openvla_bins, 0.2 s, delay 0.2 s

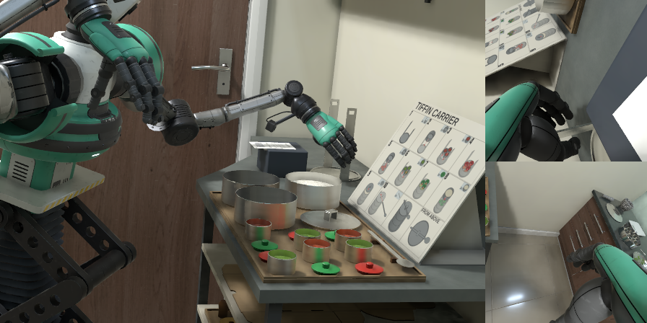R -181 -81 1239, -9 97 24, 88 19 -43, 96, tips 15 -12 123, 21 106 124, 4 106 125, -13 107 122, -28 104 102. L 262 -4 2158, 58 72 38, -26 -28 92, 26, tips 15 -26 124, 21 -67 125, 4 -67 125, -12 -68 122, -28 -70 110. Base. Camera 535, 8 -97 -23

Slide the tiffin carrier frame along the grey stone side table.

128 128 128 128 128 128 255 128 128 128 128 128 128 128 128 128 128 128 128 128 128 128 129 128 128 128 128 128 35 128 127 128 128 131 128 128 131 128 128 131 128 128 132 128 128 128 128
